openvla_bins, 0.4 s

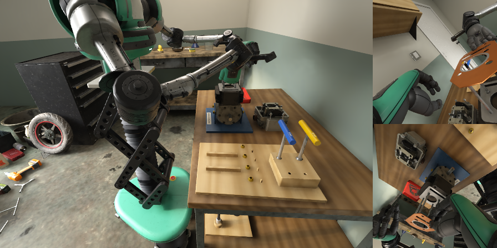R 191 -233 734, 11 -56 82, 2 82 57, 0, tips 14 40 124, 24 49 125, 4 50 124, -10 43 56, -22 42 51. L 311 -292 845, 33 94 -4, -31 15 94, 16, tips 15 -32 125, 24 -63 126, 6 -63 125, -10 -40 66, -21 -39 59. Base. Camera 1242, -6 -86 -51

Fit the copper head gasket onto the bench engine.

128 131 130 128 128 128 0 128 128 128 128 128 128 128 128 128 128 128 128 128 128 128 128 128 128 128 128 128 43 128 128 128 128 128 128 128 128 128 128 128 128 128 128 128 128 128 128
